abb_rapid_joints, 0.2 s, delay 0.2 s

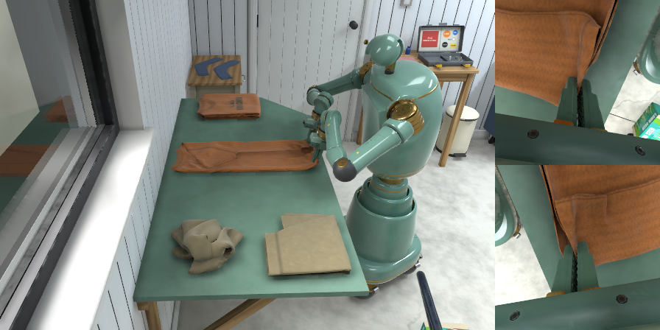R joints 67 29 -71 131 106 -140 50, 402 -91 37, 23 1 -97, 97 1 23, 3. L joints 71 27 -75 129 105 -137 53, 402 79 34, 23 0 -97, -97 -1 -23, 4. Torso joints 235. Base. Camera 760 1638 1039, -3 -83 -55, -100 3 0
T_ROB_R: MoveAbsJ [67.1,29.1,-70.7,130.6,105.6,-139.6,50.3], vmax, fine, tool0;
T_ROB_R: g_MoveTo 3.2;
T_ROB_L: MoveAbsJ [70.5,27.2,-74.8,128.9,104.7,-137.0,52.6], vmax, fine, tool0;
T_ROB_L: g_MoveTo 3.9;
Set_torso [235.1];
Set_base [0.0,0.0,0.0];

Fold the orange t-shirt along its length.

T_ROB_R: MoveAbsJ [77.3,29.4,-72.1,132.3,116.0,-139.4,55.5], vmax, fine, tool0;
T_ROB_R: g_MoveTo 0.0;
T_ROB_L: MoveAbsJ [79.4,27.1,-74.6,130.4,115.6,-137.9,57.5], vmax, fine, tool0;
T_ROB_L: g_MoveTo 0.0;
Set_base [-0.1,0.2,0.0];
